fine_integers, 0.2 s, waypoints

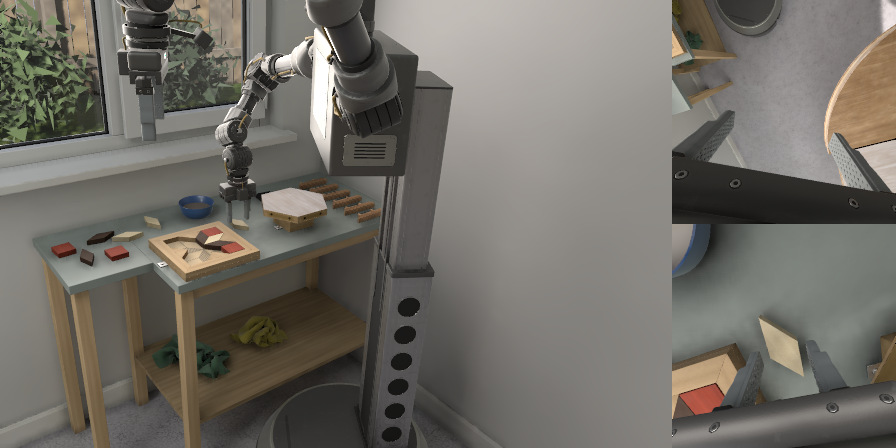R 325 -430 37, 0 0 -100, -91 -41 0, 51. L 465 404 603, 0 0 -100, 0 100 0, 110. Base. Camera 336 1384 892, -17 -89 -43, -99 16 6
32495,-42994,3740,26403,-17003,23,5067,46475,40357,60324,-1,31405,0,11000,0,0,0

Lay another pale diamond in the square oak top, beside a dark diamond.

32505,-42998,2525,26271,-17226,35,5067,46579,40436,60255,9,31409,0,11000,-2,-1,-3
